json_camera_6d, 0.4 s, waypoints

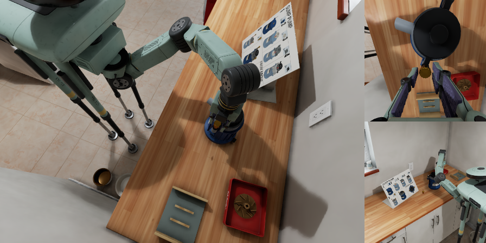R 131 3 636, -2 41 91, 89 42 -16, 33. Base. Camera 798, 2 -41 -91
{"arm": {"position": [0.131, 0.003, 0.636], "rotation": [0.447, -0.813, 0.374, 0.894, 0.416, -0.165], "gripper": 0.033}, "base": [0.000, 0.000, 0.000]}

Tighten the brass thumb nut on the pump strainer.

{"arm": {"position": [0.130, 0.003, 0.636], "rotation": [0.334, -0.857, 0.391, 0.942, 0.313, -0.118], "gripper": 0.021}, "base": [0.000, 0.000, 0.000]}
